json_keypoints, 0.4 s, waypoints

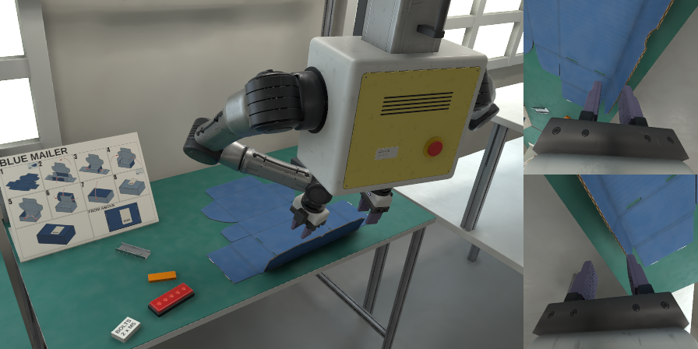R 261 -215 914, 17 6 -98, 98 -6 17, 48. L 237 26 922, 26 9 -96, -87 -40 -28, 30. Base. Camera -767 589 1733, 80 -34 -49, -35 -93 7
{"right": {"points": [240.5, -222.8, 1032.3, 228.1, -213.3, 908.6, 294.8, -217.7, 920.1]}, "left": {"points": [205.1, 15.2, 1037.4, 214.9, 15.8, 915.3, 258.3, 35.9, 929.0]}, "base": [0.0, 0.0, 0.000]}

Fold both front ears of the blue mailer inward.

{"right": {"points": [245.6, -247.9, 1027.2, 233.1, -251.3, 903.2, 297.3, -232.6, 914.8]}, "left": {"points": [188.3, -10.8, 1027.4, 203.0, -6.6, 906.2, 244.8, 5.8, 920.4]}}
